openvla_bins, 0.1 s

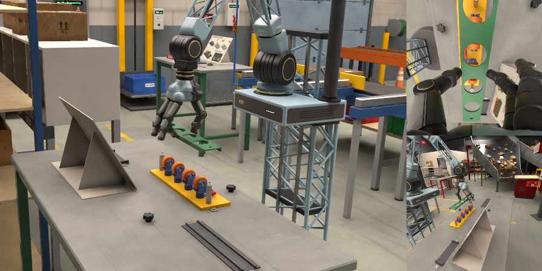R -66 -18 1724, -3 97 25, -87 9 -48, 53, tips 0 -40 175, 30 97 176, 0 37 178, -30 94 177. Base. Camera 645, 3 -97 -26

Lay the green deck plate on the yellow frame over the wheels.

128 146 133 128 128 128 64 128 128 128 128 128 128 128 128 128 128 128 128 128 128 128
